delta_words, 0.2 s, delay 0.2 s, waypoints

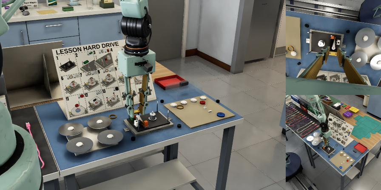R -22 601 1092, 0 100 0, -89 0 -45, 35. Base. Camera 665, 0 44 90, 100 0 0

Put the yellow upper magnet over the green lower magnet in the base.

R down 8 tipaway 0 close 13 B500500500
